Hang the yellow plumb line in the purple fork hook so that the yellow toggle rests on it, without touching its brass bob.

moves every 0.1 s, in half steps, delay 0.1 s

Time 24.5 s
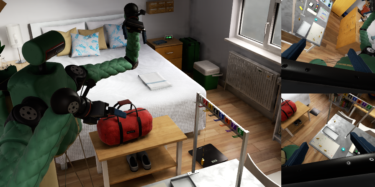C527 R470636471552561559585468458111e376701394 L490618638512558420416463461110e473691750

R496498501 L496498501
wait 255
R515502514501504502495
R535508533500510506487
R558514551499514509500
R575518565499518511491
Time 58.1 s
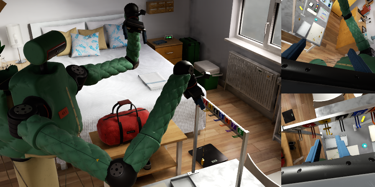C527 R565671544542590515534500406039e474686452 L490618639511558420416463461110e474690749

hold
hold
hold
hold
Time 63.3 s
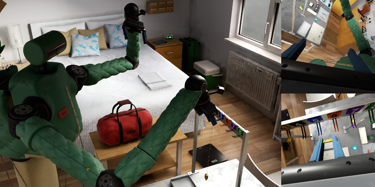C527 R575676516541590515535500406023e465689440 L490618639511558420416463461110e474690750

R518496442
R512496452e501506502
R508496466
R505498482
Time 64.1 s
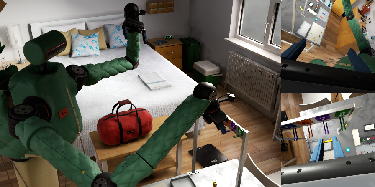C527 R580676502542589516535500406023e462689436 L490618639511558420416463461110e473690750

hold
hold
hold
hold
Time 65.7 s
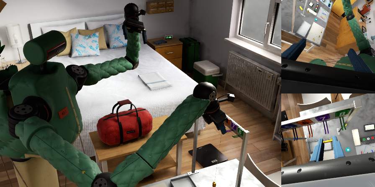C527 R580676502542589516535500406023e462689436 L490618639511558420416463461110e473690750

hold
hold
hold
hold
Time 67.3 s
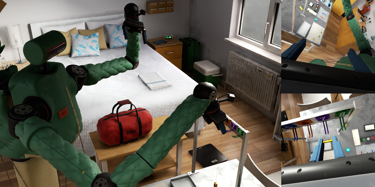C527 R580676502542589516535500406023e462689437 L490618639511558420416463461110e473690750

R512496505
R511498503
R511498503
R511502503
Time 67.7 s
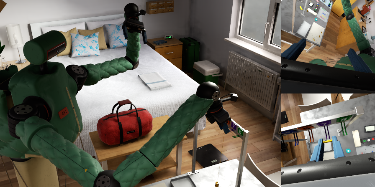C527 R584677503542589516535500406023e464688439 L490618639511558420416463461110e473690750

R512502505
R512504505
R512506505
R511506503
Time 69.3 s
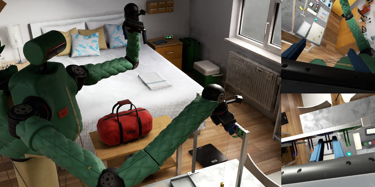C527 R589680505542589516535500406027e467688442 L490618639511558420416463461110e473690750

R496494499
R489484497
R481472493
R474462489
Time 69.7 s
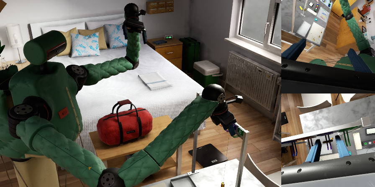C527 R589680505542589516535500406038e466688442 L490618639511558420416463461110e473690750

R467454487500500500514
R457444484
R448436481500500500528
R443436478
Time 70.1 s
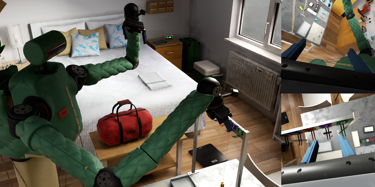C527 R582670503542589516535500406052e464684439 L490618639511558420416463461110e473690750

R442440476501500502506
R450452482
R464466486
R481484493
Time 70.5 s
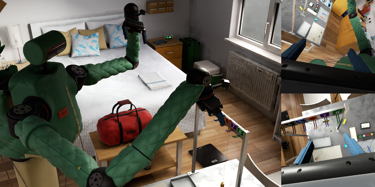C527 R571658498542589516535500406078e460679433 L490618639512558420416463461110e473690750

hold
R497498499
hold
hold
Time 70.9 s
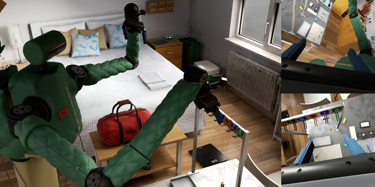C527 R569657498542590516535500406078e459679432 L490618639511558420416463461110e473690750

hold
hold
hold
R497498499
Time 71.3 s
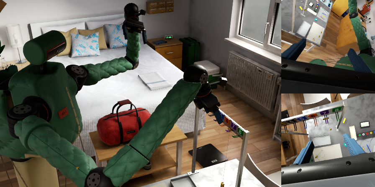C527 R569656498542590516535500406078e459679432 L490618639511558420416463461110e473690750

hold
hold
hold
hold
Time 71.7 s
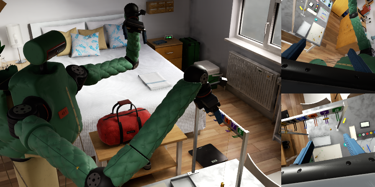C527 R569657498542590516535500406078e459679432 L490618639511558420416463461110e473690750

hold
hold
hold
hold
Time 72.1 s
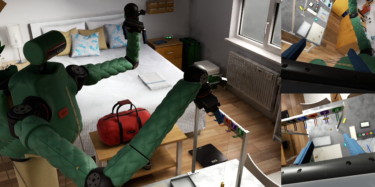C527 R569657498542590516535500406078e459679432 L490618639512558420416463461110e473690750

hold
hold
hold
hold
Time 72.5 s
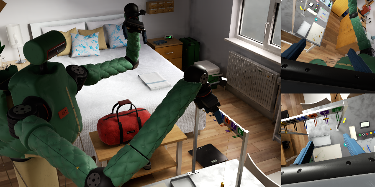C527 R569657498542590516535500406078e459679432 L490618639512558420416463461110e473690750

hold
hold
hold
hold
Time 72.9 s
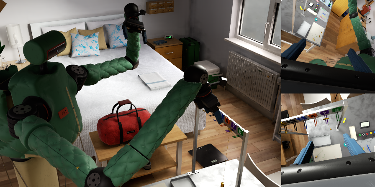C527 R569657498542590516535500406078e459679432 L490618639512558420416463461110e473690750

hold
hold
hold
hold
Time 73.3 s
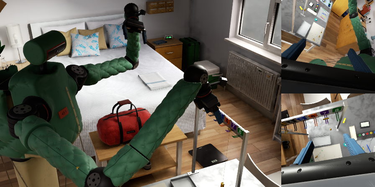C527 R569657498542590516535500406078e459679432 L490618639512558420416463461110e473690750

hold
hold
hold
hold
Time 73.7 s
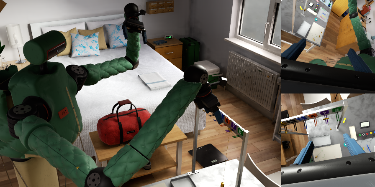C527 R569657498542590516535500406078e459679432 L490618639512558420416463461110e473690750

hold
hold
hold
hold
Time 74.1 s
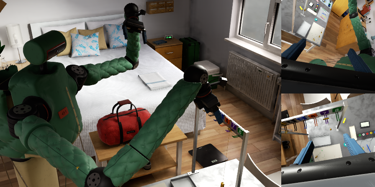C527 R569657498542590516535500406078e459679432 L490618639512558420416463461110e473690750

hold
hold
hold
hold
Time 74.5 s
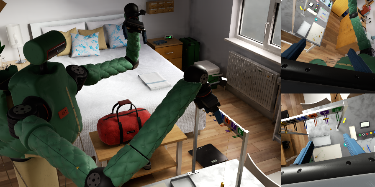C527 R569657498542590516535500406078e459679432 L490618639512558420416463461110e473690750

hold
hold
hold
hold
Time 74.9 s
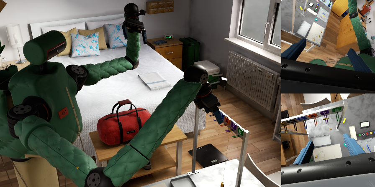C527 R569657498542590516535500406078e459679432 L490618639512558420416463461110e473690750

done
